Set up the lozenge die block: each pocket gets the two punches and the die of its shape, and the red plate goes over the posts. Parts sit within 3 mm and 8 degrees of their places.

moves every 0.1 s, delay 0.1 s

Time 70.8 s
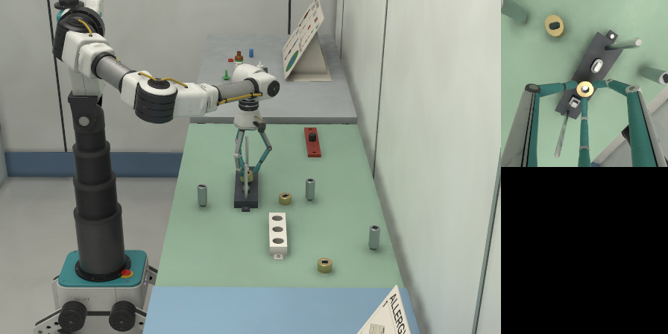C526 R499756774498600500400498502036t500477699i521513699m478512699e440674709

R537495496500521499500t500495501i505502500
R536503493499524499500m497502500
R534506490499526499500t500498501
R531508484499526499500
R528508479499526499500
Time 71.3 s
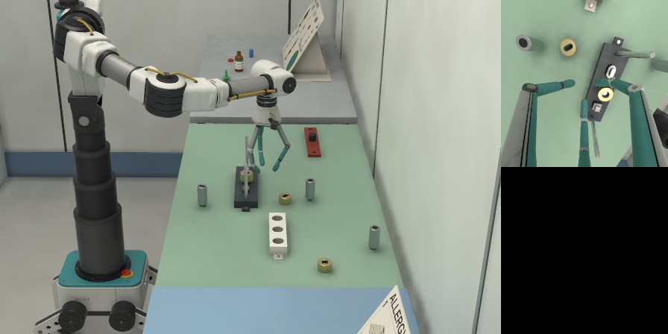C526 R513754772499600500404499529046t500471699i526515699m475515699e446673715

R523508473499526499500
R520508469500525499500
R517510467500520499500
R515513468500513499500
R511515476
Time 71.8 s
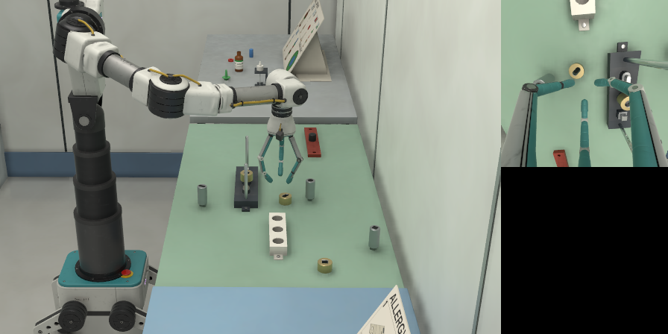C526 R524758760499600500421499562046t500470700i526515699m475515699e447675716

R506514485499503499500
R502510494
hold
hold
hold
